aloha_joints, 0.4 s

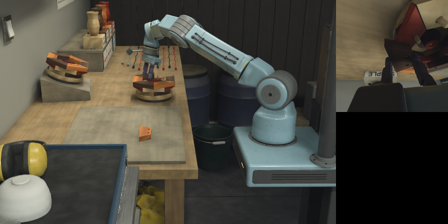R joints 32 64 -50 56 30 97 44, 526 -494 85, 22 14 -96, -51 86 1, 37. Torso joints 498. Camera 429 1436 603, 0 -94 -34, -100 0 0
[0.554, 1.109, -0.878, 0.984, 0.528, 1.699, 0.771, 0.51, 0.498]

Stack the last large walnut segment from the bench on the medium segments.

[0.554, 1.110, -0.877, 0.985, 0.529, 1.698, 0.771, 0.65, 0.498]
